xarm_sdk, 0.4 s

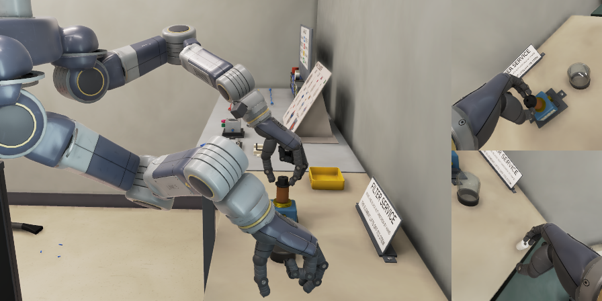R 503 -256 79, 0 0 -100, 97 26 0, 52, tips 15 13 124, 24 80 125, 6 80 125, -10 40 66, -21 39 60. L 545 112 123, -1 1 -100, -97 24 1, 31, tips 15 -24 124, 24 -70 126, 7 -70 125, -10 -41 63, -22 -39 59. Base. Camera 401 -905 491, 2 96 -28, 100 -2 -1
right.set_servo_cartesian([503.5, -256.0, 79.1, -180.0, 0.0, 105.0])
right.set_gripper_position(460)
right.move_thumb(14.9, 13.3, 124.2)
right.move_index(23.7, 80.5, 125.2)
right.move_middle(5.9, 80.0, 125.0)
right.move_ring(-9.8, 40.1, 66.0)
right.move_little(-21.3, 39.1, 59.5)
left.set_servo_cartesian([544.8, 111.5, 122.7, 179.3, 0.2, -103.6])
left.set_gripper_position(271)
left.move_thumb(15.0, -24.3, 124.1)
left.move_index(23.6, -69.7, 125.5)
left.move_middle(6.6, -70.1, 125.5)
left.move_ring(-10.2, -41.0, 62.8)
left.move_little(-21.7, -39.3, 58.5)
base.move(0.0, 0.0, 0.0)

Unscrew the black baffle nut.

right.set_servo_cartesian([503.6, -256.3, 79.1, -179.9, 0.0, 105.0])
right.set_gripper_position(465)
right.move_thumb(15.1, 12.8, 124.2)
right.move_index(23.8, 80.6, 125.2)
right.move_middle(5.8, 80.2, 125.0)
right.move_ring(-10.1, 40.1, 66.4)
right.move_little(-20.6, 38.8, 59.5)
left.set_servo_cartesian([546.2, 111.2, 123.2, 179.8, -0.1, -137.4])
left.set_gripper_position(270)
left.move_thumb(15.1, -24.1, 124.1)
left.move_index(23.6, -69.4, 125.5)
left.move_middle(6.5, -70.0, 125.5)
left.move_ring(-10.2, -41.0, 65.5)
left.move_little(-21.4, -39.3, 59.5)
